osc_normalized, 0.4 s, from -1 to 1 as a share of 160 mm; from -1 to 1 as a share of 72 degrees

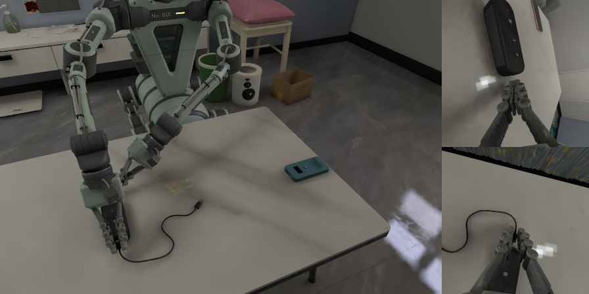R 849 -359 56, 44 0 -90, 0 -100 0, 10. L 642 -343 31, 22 -80 -56, 0 -57 82, 0. Camera 1332 -316 688, -71 32 -62, 40 92 2

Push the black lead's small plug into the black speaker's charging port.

[0.001, 0.001, 0.000, 0.000, 0.000, 0.000, 1.00, 0.002, -0.014, -0.012, 0.000, 0.000, 0.000, 1.00]
